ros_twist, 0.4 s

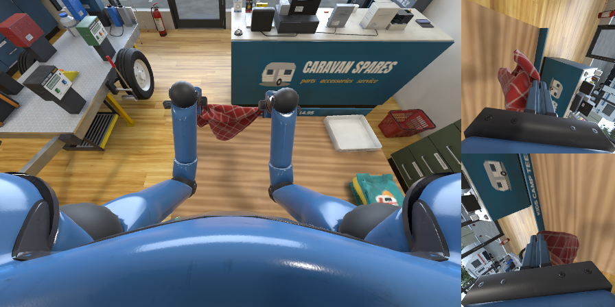R 591 -147 370, 64 7 -77, -77 4 -64, 2. L 589 133 389, 63 -1 -78, 78 0 63, 2. Base. Head 0 62. Camera 95 0 873, 47 0 -88, 0 -100 0

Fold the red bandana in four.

right_twist: {linear: {x: -0.010, y: -0.006, z: 0.033}, angular: {x: -0.14, y: 0.04, z: -0.04}}
right_gripper: {position: 0.000}
left_twist: {linear: {x: -0.004, y: 0.001, z: -0.009}, angular: {x: 0.00, y: 0.01, z: 0.00}}
left_gripper: {position: 0.005}
cmd_vel: {linear: {x: 0.000, y: 0.000}, angular: {z: 0.000}}
head: {pan: 0.00, tilt: 0.00}
